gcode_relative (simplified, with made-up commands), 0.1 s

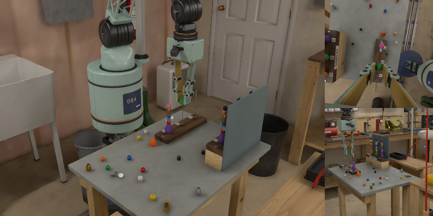R 560 -101 153, 0 0 -100, -100 0 0, 27. Camera 1332 -1043 682, -62 66 -43, 73 69 1

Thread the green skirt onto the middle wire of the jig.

G91 G1 X-0.2 Y0.0 Z-17.7 A0.0 B0.0 C0.0 S25.5
